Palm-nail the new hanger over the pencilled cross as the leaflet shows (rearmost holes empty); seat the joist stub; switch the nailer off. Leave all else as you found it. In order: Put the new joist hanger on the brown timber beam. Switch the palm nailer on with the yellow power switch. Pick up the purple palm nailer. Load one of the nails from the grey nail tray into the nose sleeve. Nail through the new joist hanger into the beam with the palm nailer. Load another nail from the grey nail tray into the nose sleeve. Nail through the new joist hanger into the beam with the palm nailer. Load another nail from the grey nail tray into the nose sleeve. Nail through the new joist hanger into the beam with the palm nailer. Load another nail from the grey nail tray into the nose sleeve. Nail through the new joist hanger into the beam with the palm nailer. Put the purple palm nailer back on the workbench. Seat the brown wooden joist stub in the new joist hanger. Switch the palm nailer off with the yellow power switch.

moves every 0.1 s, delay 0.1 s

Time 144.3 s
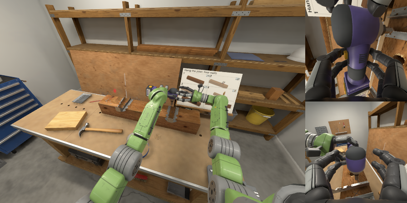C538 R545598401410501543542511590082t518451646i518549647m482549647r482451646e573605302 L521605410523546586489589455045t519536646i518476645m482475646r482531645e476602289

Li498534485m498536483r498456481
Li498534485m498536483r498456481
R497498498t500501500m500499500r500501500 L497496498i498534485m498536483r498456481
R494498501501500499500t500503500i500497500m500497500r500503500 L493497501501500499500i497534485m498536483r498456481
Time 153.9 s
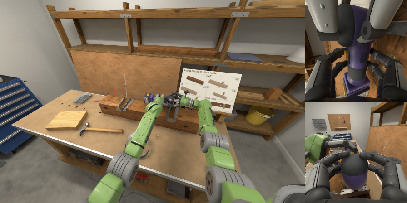C538 R531616411409504542542502591021t518477636i518515627m482533635r482460636e568606310 L517624414524539589494592461045t519538646i518477645m482476646r482532646e472613288

R499465492t500481507i500530514m500513510r500493509 L501457494
R500460490501501500500t500490503i500523506m500514506r500492506 L501456491501501499500
R503457489i500508501m500506502r500496502 L503456489
R506456488501501500500t500500499i500501500 L506454490501502500500
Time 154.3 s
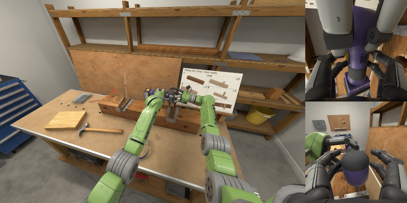C538 R531604408410504543543503590076t518454647i518546647m482547647r482453647e567606306 L517610412525539589494592461045t519538646i518477645m482476646r482532646e472608287

R507456489501501500500t500499499m500498499r500501499 L508453490
R507458489501501500500t500499500 L508456490501502500500
R507459489502501500500i500499500 L507456490
R506461489 L505459490501501500500
